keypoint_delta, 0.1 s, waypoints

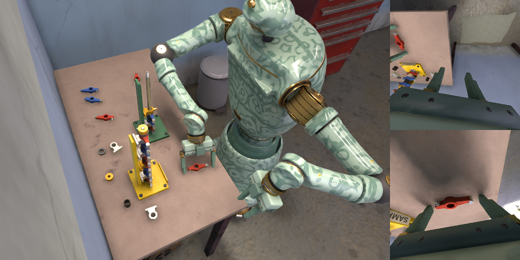R 99 1002 576, 14 88 -46, 96 0 28, 108. L 225 839 353, -41 91 -11, 24 -1 -97, 48. Base. Camera 1018, 7 80 60, 100 -8 0

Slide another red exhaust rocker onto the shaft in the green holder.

R498501499506501500497501502 L499501500 B501500501
